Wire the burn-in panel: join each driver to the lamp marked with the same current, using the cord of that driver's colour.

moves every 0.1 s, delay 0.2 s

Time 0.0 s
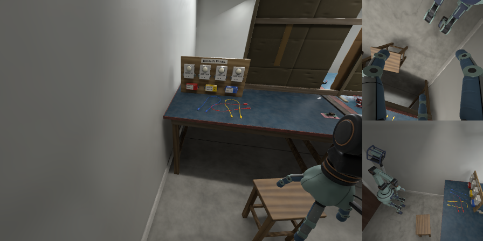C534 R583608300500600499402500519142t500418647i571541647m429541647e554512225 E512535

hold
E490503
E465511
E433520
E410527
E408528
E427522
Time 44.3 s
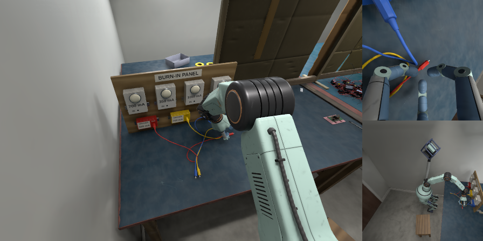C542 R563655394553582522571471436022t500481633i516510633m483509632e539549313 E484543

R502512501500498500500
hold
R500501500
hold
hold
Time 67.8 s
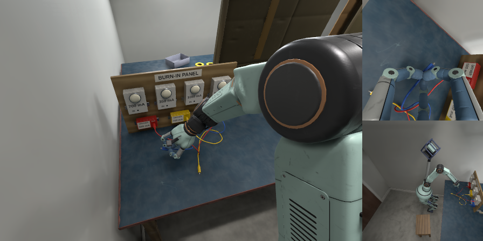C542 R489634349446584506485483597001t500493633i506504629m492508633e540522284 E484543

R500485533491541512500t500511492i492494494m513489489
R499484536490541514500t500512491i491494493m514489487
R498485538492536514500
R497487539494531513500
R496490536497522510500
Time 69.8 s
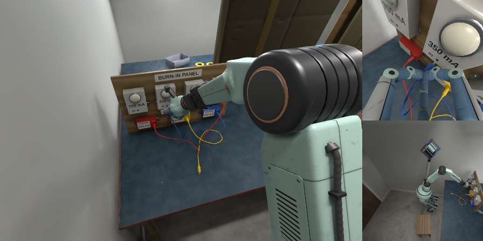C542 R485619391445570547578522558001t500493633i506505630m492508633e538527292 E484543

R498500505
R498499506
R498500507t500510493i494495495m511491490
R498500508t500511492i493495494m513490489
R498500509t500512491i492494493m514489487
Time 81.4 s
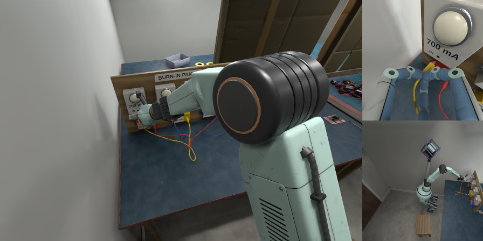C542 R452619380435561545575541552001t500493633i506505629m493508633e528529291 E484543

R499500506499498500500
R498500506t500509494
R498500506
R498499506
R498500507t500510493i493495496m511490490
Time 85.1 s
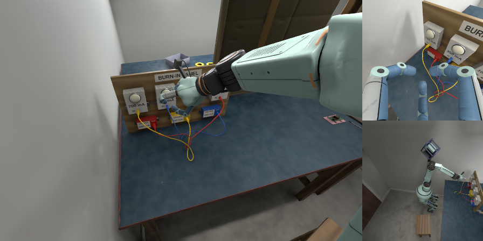C542 R492581359432563536570545555030t500477633i520512632m480512632e547510258 E484543

R515483495502501499500
R510488496502501499500
R505494499501501499500
hold
hold
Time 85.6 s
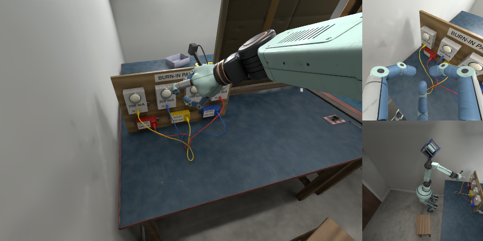C542 R501570356433563540572541555030t500477633i520512632m480512632e548508247 E484543

hold
hold
hold
hold
hold
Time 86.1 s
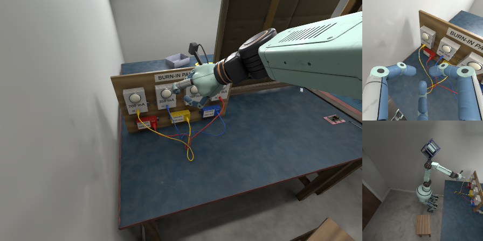C542 R501570356434563540573541555030t500477633i520512632m480512632e548508247 E484543

hold
hold
hold
hold
hold
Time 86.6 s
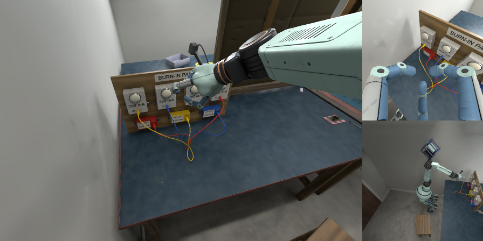C542 R501570356434563540573541555030t500477633i520512632m480512632e548508247 E484543

done
